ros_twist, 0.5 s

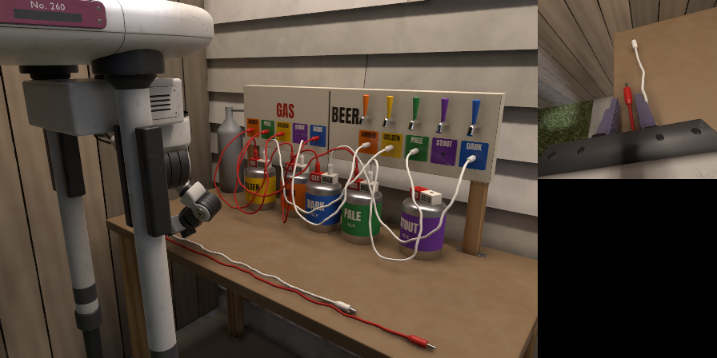R 458 325 35, -5 83 -55, 100 5 0, 28. Base. Camera -215 -724 539, 71 65 -27, 67 -74 -1

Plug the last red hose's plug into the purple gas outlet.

twist: {linear: {x: -0.003, y: 0.047, z: -0.042}, angular: {x: 0.00, y: 0.00, z: -0.02}}
gripper: {position: 0.028}
cmd_vel: {linear: {x: 0.000, y: 0.000}, angular: {z: 0.000}}
